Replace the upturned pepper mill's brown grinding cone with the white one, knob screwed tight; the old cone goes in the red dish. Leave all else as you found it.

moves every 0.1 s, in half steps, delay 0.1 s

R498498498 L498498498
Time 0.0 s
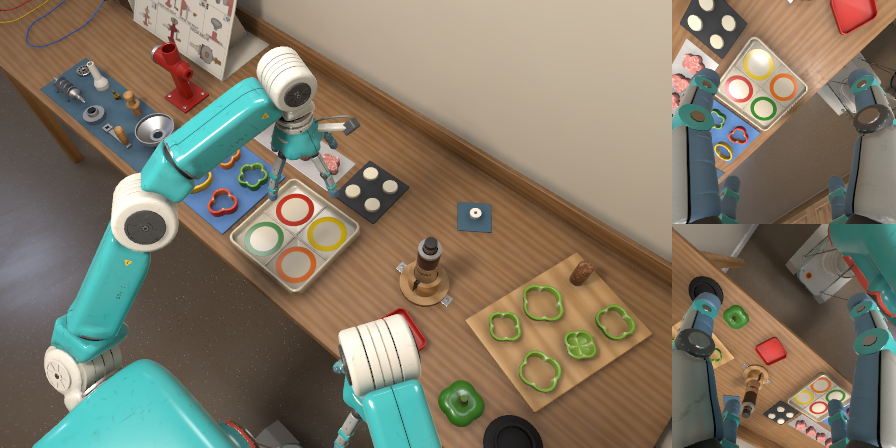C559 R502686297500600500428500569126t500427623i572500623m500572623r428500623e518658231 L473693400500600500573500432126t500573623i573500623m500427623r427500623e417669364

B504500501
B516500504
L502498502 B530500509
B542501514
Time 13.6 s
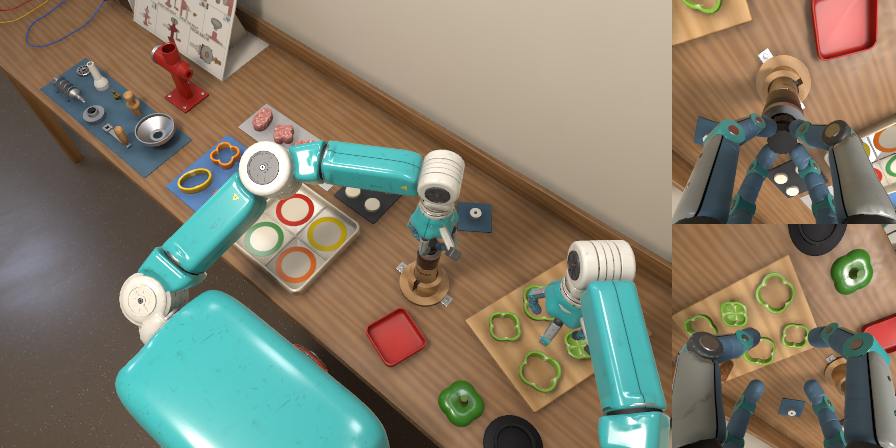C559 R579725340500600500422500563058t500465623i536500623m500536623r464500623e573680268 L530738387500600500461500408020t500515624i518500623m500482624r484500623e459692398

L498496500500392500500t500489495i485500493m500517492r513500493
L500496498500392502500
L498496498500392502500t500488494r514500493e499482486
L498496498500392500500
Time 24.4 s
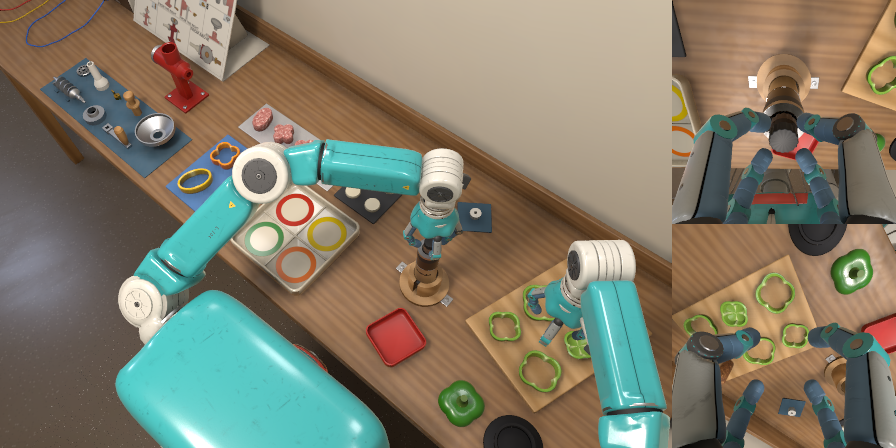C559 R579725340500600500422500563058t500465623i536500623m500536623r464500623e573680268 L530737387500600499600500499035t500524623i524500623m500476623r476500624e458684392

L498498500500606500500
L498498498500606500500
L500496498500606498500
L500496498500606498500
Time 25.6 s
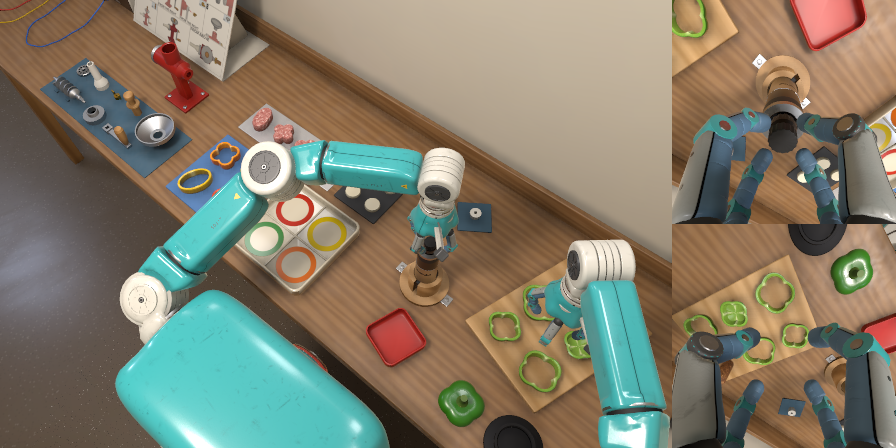C559 R579725340500600500422500563058t500465623i536500623m500536623r464500623e573680268 L530737387500600499425499434035t500524623i524500623m500476623r476500624e460694398

L498498500500604498500t500495500m500505500e500504504
L498498498502570500500t500495500i496500500m500506500r505500500
L498496498502526500500t500495500i496500500m500506500r504500500
Lt500495500i496500500m500506500r505500500
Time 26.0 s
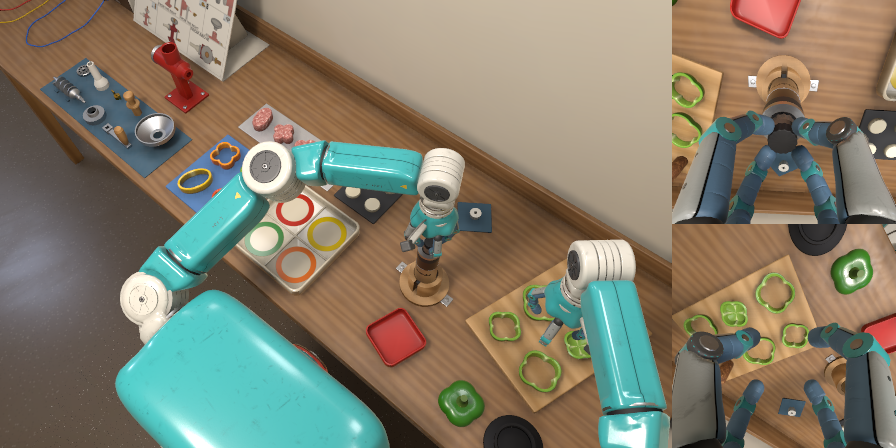C559 R579725340500600500422500563058t500465623i536500623m500536623r464500623e573680268 L530737387500600500401500488024t500518623i520500623m500481624r482500623e460695399

L498496498500500500500t500500499i495500500m500501499r505500500
L500498498500498500500t500497498i497500498m500506497r503500498
L500498498500464500500t500493496i491500495m500512494r508500495
L498498498500422500500t500489495i486500493m500517492r514500492
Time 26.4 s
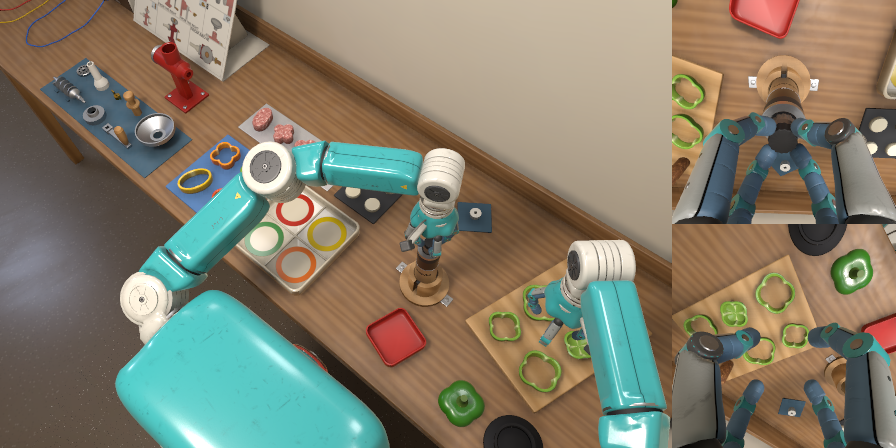C559 R579725340500600500422500563058t500465623i536500623m500536623r464500623e573680268 L530737387500600500401500485022t500517623i518500623m500482624r483500623e460695399

L498496498500400500500t500488495m500517492r515500493
L498496498500394500500t500489495r514500493
L498496498500394500500
L500496498500394500500
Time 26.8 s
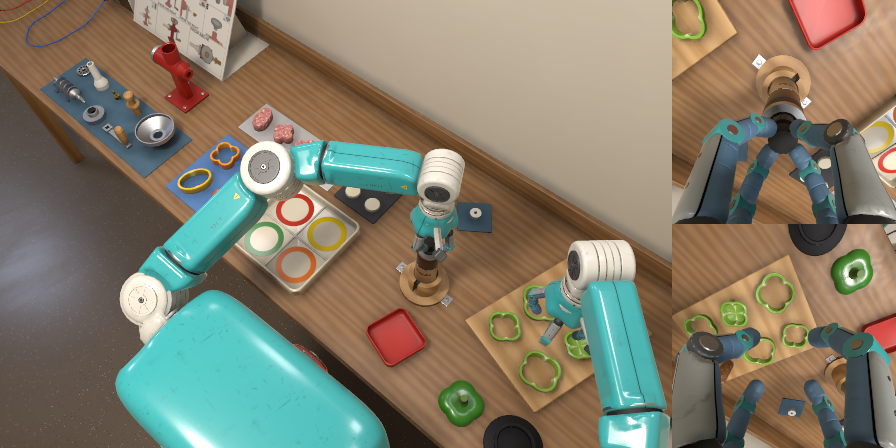C559 R579725340500600500422500563058t500465623i536500623m500536623r464500623e573680268 L530737387500600500438500422020t500516623i518500622m500483623r484500622e460693398

L500496498500394500500i486500493
L500496498500394500500e497482490
L498496498500394500500
L498496498500394500500
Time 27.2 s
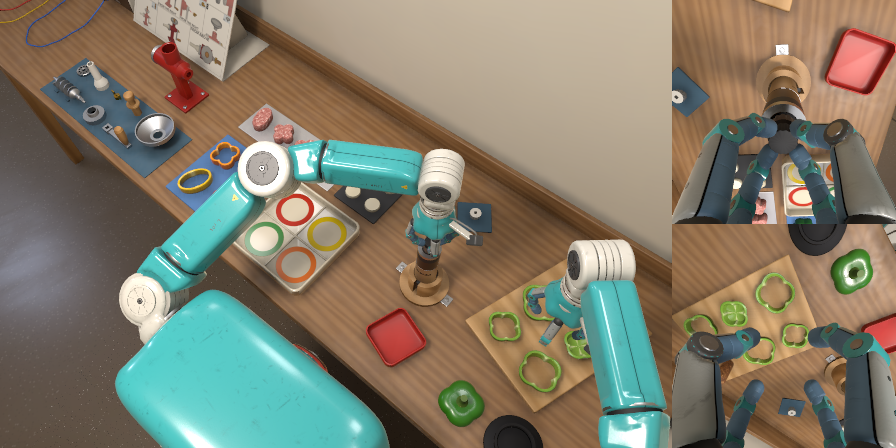C559 R579725340500600500422500563058t500465623i536500623m500536623r464500623e573680268 L530737387500600500513500401020t500516623i517500622m500483623r484500623e459691397

L498496498500396500500
L500496500500394500500
L498496500500394500500
L498496498500394500500e499482484
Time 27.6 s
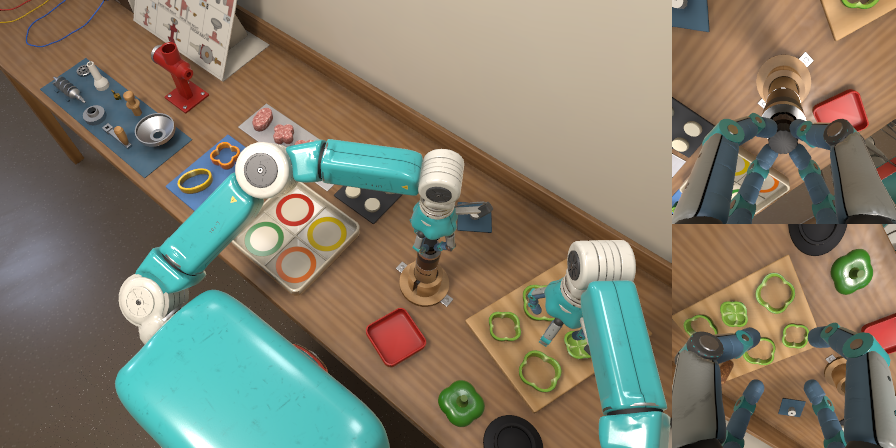C559 R579725340500600500422500563058t500465623i536500623m500536623r464500623e573680268 L530737387500600500580500440020t500516623i517500622m500483623r484500622e459688395

L498496498500394500500
L498496498500394500500
L498496498500394500500
L498496498500396502500
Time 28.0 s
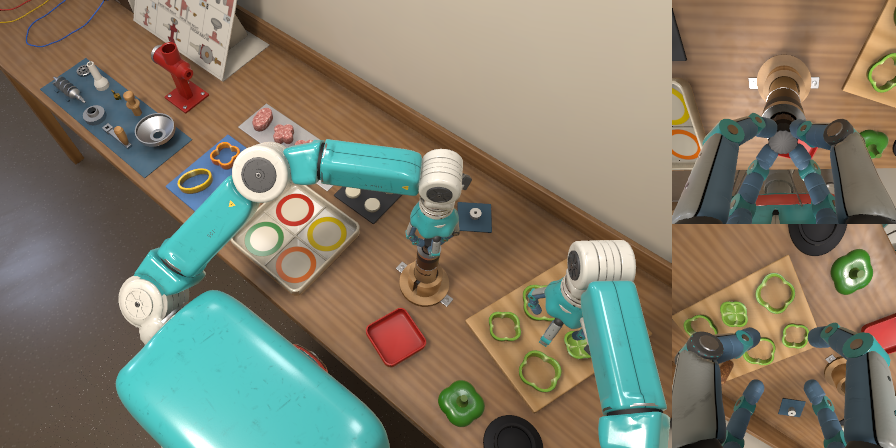C559 R579725340500600500422500563058t500465623i536500623m500536623r464500623e573680268 L530737387500600500599500516020t500516623i517500622m500483623r484500623e458684392

L500496498500394502500
L500496498500394500500e500482480
L498496498500394500500
L498496498500394500500
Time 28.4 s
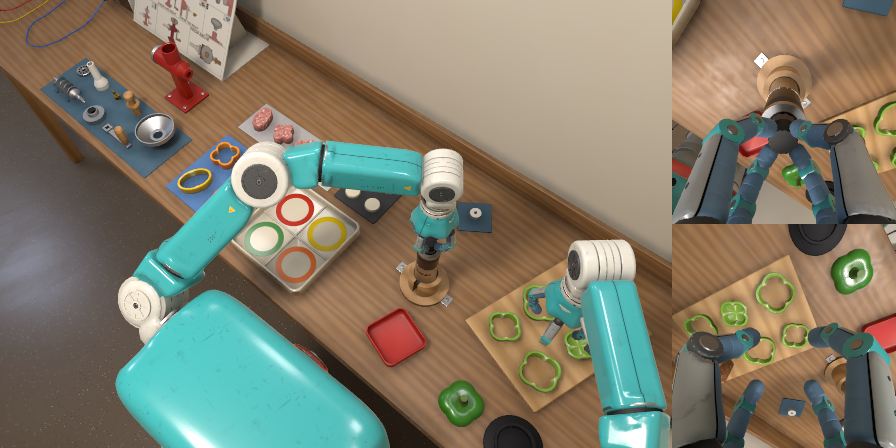C559 R579725340500600500422500563058t500465623i536500623m500536623r464500623e573680268 L530737387500600500557501582020t500516623i517500622m500483623r484500623e458681389

L498496498500394500500
L498496498500396500500
L498496498500396500500
L498496498500394502500t500491496i489500495m500514494r512500495e504488472
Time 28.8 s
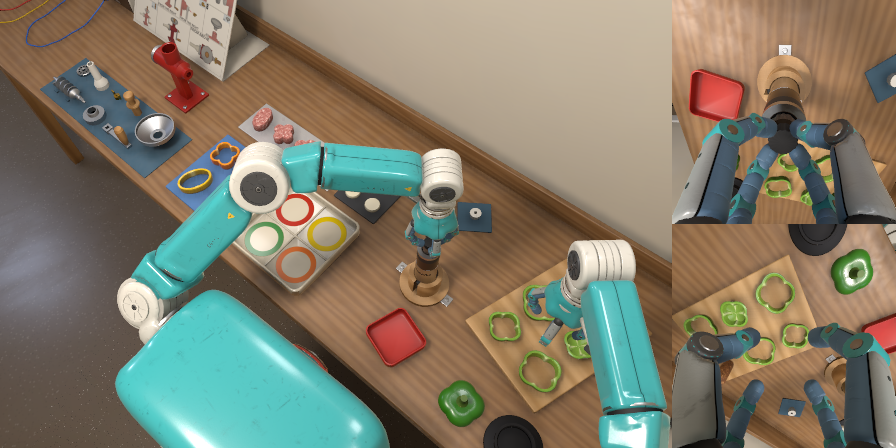C559 R579725340500600500422500563058t500465623i536500623m500536623r464500623e573680268 L530737387500600499481501598020t500516623i517500622m500483623r484500623e458678385

L500496498500394502500t500496498i495500498m500506497r505500498
L500496498500398500500t500501500i501500500m500499500r499500500
L498496498500430500500t500502500i502500500m500498500r498500500
L498496498500472500500t500503500i503500500m500497500r497500500
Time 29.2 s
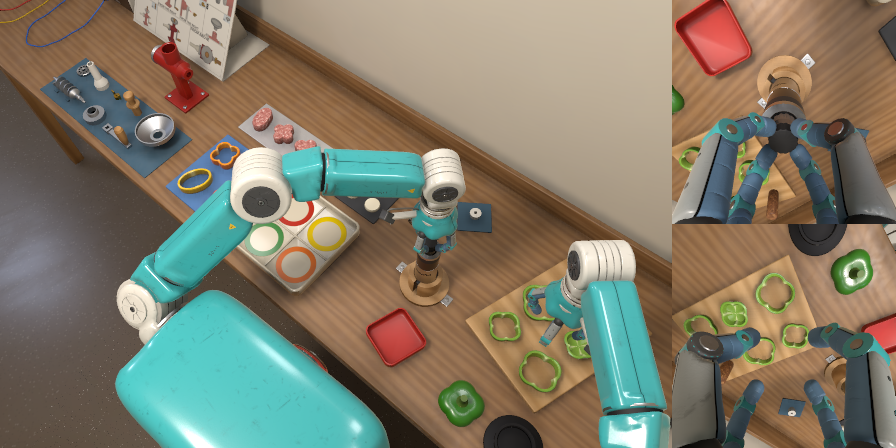C559 R579725340500600500422500563058t500465623i536500623m500536623r464500623e573680268 L530737387500600499419500558023t500518623i519500623m500482624r483500623e459676379

Lt500504500i504500500m500496500r496500500
Lt500505500i505500500m500494500r495500500
Li503500501m500496500r496500500
L498498498500518500500i502500500r497500500
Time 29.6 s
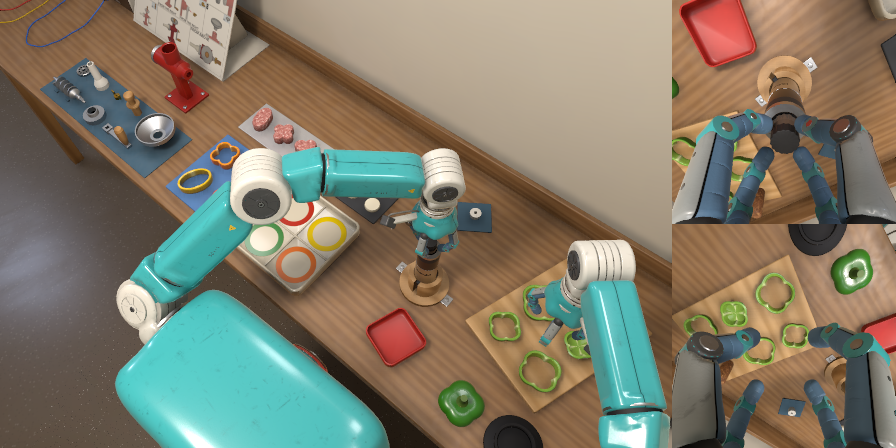C559 R579725340500600500422500563058t500465623i536500623m500536623r464500623e573680268 L530737387500600499415500553032t500522623i523500623m500477624r478500623e459675378

L498498498500558500500t500501500
L498498500500590500500
L500498500500604500500m500500499
L500496498500606500500
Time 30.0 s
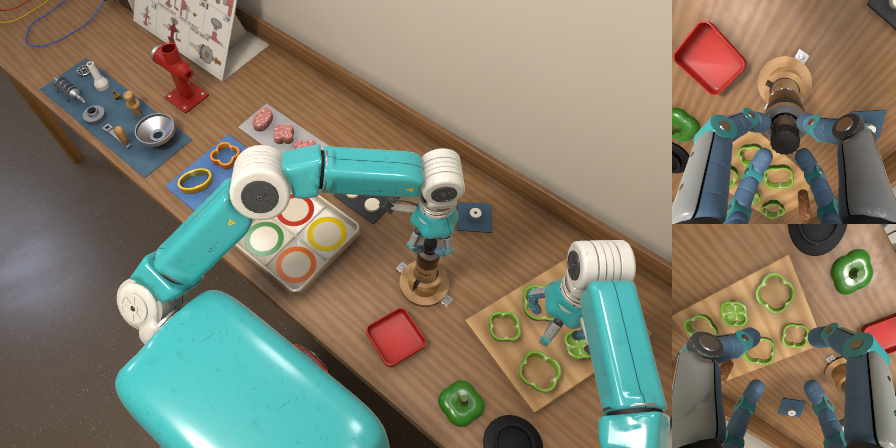C559 R579725340500600500422500563058t500465623i536500623m500536623r464500623e573680268 L530737387500600499450500587035t500524623i524500623m500476624r476500623e459676381

L498496498500606498500
L498498498500606498500e497508516
L498498500500606500500
L500498498500606500500
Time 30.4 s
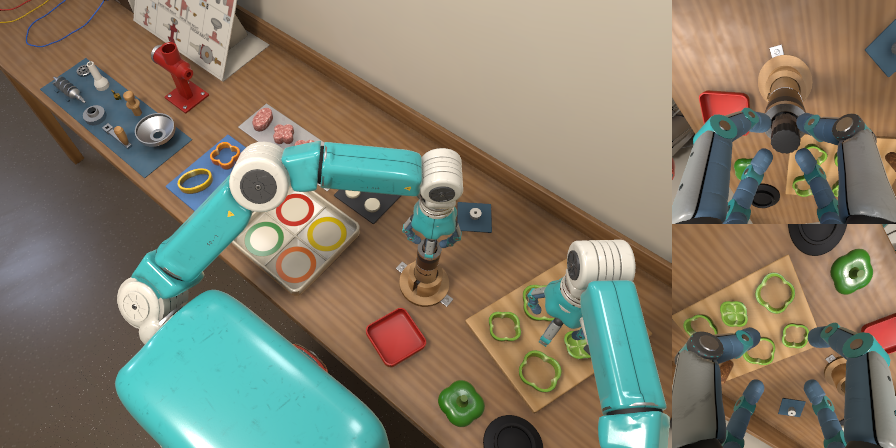C559 R579725340500600500422500563058t500465623i536500623m500536623r464500623e573680268 L530737387500600499528501596035t500524623i524500623m500476623r476500623e458679386

L500498500500604498500
L498498500500604498500
L498496498500606500500
L500496498500606500500
